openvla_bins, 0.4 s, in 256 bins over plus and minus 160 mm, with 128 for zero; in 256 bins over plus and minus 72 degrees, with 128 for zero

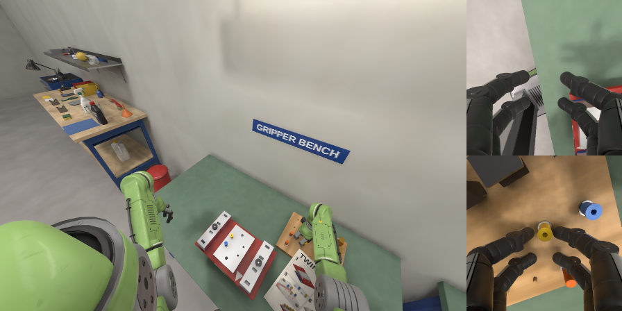R 363 435 809, -1 77 64, -90 28 -34, 21, tips 18 -19 146, 18 18 147, -18 18 147, -18 -18 147. L -320 290 683, 0 77 64, 76 -42 50, 35, tips 18 26 146, 18 -25 146, -18 -26 147, -18 26 147. Base. Camera 902, 0 -77 -64

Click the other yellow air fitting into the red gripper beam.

128 130 129 129 129 129 16 128 133 128 128 124 128 128 124 128 128 133 128 128 128 128 128 128 128 71 128 128 128 128 128 128 128 128 128 128 128 128 128 128 128
